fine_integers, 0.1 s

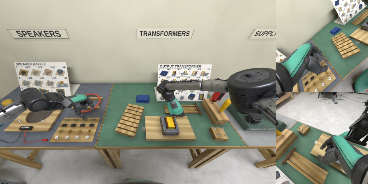R 484 -275 122, 33 -53 -78, -94 -20 -27, 13, tips 15 27 124, 15 67 125, 7 44 74, -10 40 66, -21 39 60. L 397 244 229, -4 -17 -98, -97 26 -1, 26, tips 15 -18 125, 15 -75 126, 6 -43 74, -10 -40 66, -22 -39 60. Base. Head 0 42. Camera 88 0 649, 74 0 -68, 0 -100 0
48370,-27521,12191,20975,-18599,9445,1294,1500,2722,12446,1542,6670,12544,652,4364,7411,-1004,4025,6597,-2102,3913,5968,39661,24388,22912,18269,-23810,1725,2595,1549,-1828,12453,1515,-7525,12575,602,-4321,7396,-970,-4003,6572,-2155,-3882,5961,0,0,0,-26,7329

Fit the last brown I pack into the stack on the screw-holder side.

48936,-27638,12180,19236,-20212,10273,1295,1513,2704,12449,1497,6678,12472,567,4361,7423,-1012,4052,6653,-2149,3847,5968,39673,24396,22904,18267,-23807,1726,2581,1540,-1846,12452,1510,-7493,12574,576,-4305,7391,-974,-3998,6567,-2136,-3876,5962,9,10,0,-34,7327
